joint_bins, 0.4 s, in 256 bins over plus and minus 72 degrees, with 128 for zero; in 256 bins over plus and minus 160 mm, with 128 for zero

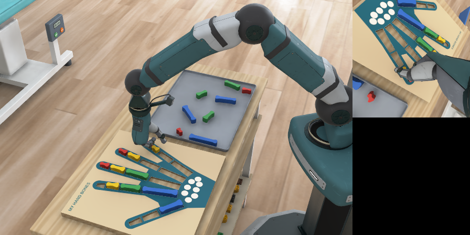R joints 21 41 88 51 -69, 541 -208 55, -40 -45 -80, 53 59 -60, 0, tips 55 42 118, 21 45 119, 5 41 64. Torso joints 530. Base. Camera 727 819 1001, -19 -75 -64, -97 25 0

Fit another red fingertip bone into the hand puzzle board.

138 116 154 114 61 0 128 128 128 128 128 128 128 128 128 128 128 128 128
